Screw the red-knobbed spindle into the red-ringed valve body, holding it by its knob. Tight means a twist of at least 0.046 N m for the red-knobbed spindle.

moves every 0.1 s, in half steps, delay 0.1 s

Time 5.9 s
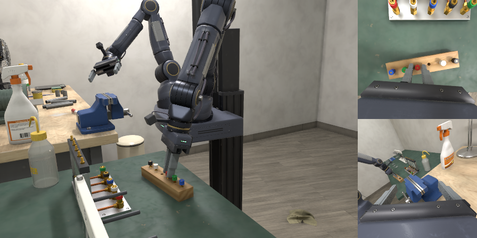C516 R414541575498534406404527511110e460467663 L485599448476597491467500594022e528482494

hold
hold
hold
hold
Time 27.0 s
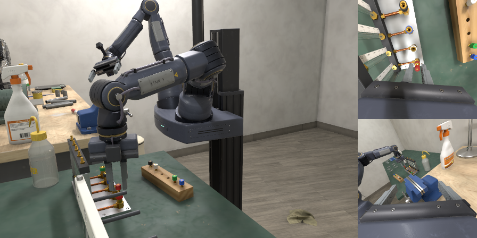C516 R414541575498534406404527511110e460467663 L456593418500600501594500534021e515520467

L500496502498390500500e494488503
L500496502498392500500
L502498502500392500500
L502498502500392500500e492492503
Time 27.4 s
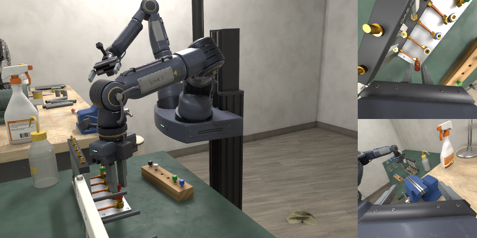C516 R414541575498534406404527511110e460466663 L456593418500600500540500592021e514517468

L500496502498392498500
L501496504498394498500
L501496504500414500500e494492503
L502498502500438500500
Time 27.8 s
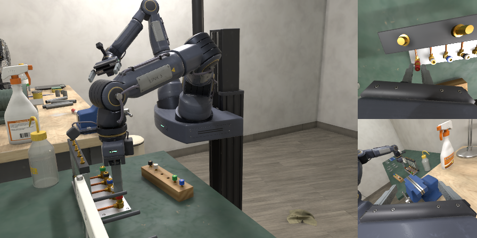C516 R414541575498534406404527511110e460467663 L456593418501600500463500593021e512515469

L502500502500468500500
hold
L500496502498498500500
L500496502498500500488
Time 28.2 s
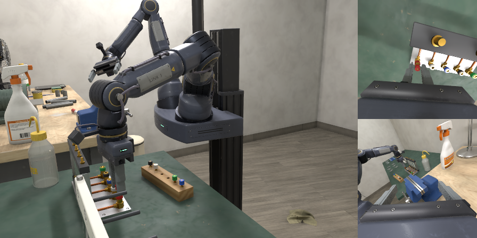C516 R414541575498534406404527511110e460467663 L456593418500600501445500583021e512515469

hold
hold
hold
hold
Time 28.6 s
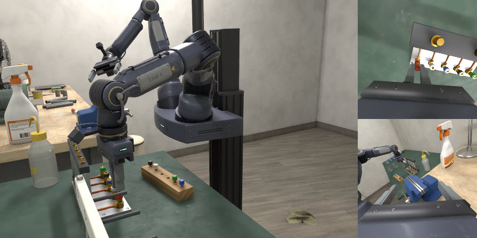C516 R414541575498534406404527511110e460467663 L456593418500600500445500583013e512514469

hold
L502498502500522500500
L502498502500548500500
L502498502502576500500e507516495
L502498502502596500500
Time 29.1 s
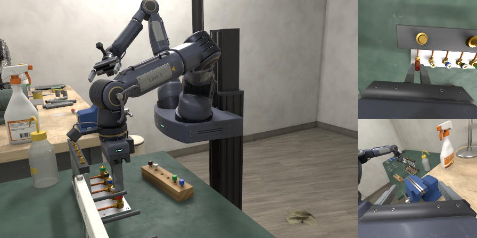C516 R414541575498534406404527511110e460467663 L456593418501600500475500597013e513516469

L502498502500606502500
L502498502500608502500e509514495
L502498502500608500500
L502498502500608500500
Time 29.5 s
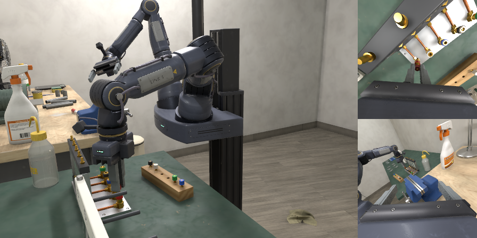C516 R414541575498534406404527511110e460467663 L456593418500600500544500590013e514518468

L500498502502610500500e505518495
L501498504502608500500
L503498504500610500500
L503500504500608500500e505516495
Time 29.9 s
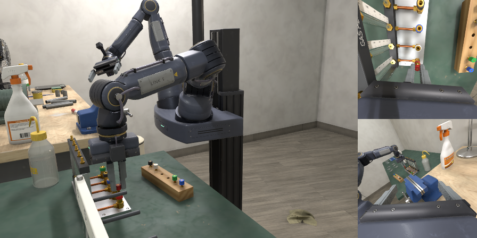C516 R414541574498534406404527511110e460467663 L456593418500600500598500521013e516520467

L503500504502610500500
L503500504502608500500
L503500504500608500500e505514495
L503500504500608500500
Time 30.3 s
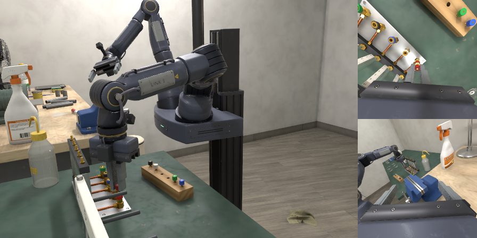C516 R414541575498534406404527511110e460467663 L456593418500600500587500451013e516523467

L503500504502608500500
L503500504502608500500e501516496
L503500504500608500500
L503500504500608500500
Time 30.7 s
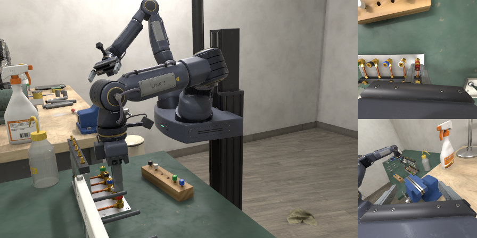C516 R414541575498534406404527511110e460467663 L456593418500600500524500403013e518525466

L502500502502608500500e500514498
L502500502502608500500
L502500502500608500500e502512498
L502500502500608500500
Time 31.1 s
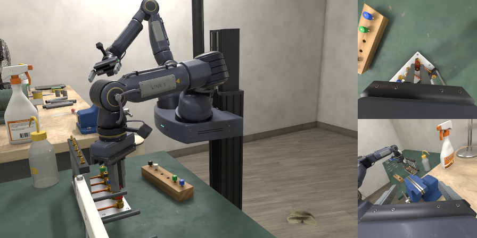C516 R414541575498534406404527511110e460467663 L456593418500600500446500416013e518527465

L502500502500608500500e504514497
L502500502500608500500
L502500502500610500500
L500500502500610500500e500512498
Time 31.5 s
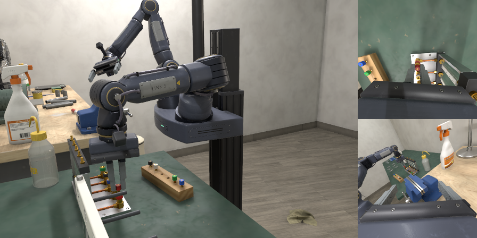C516 R414541575498534406404527511110e460467663 L456593418500600500402500482013e519530465

L500500502502608500500
L500500502502604502500
L500500502500588502500e502510498
L502500502500562500510e508522499
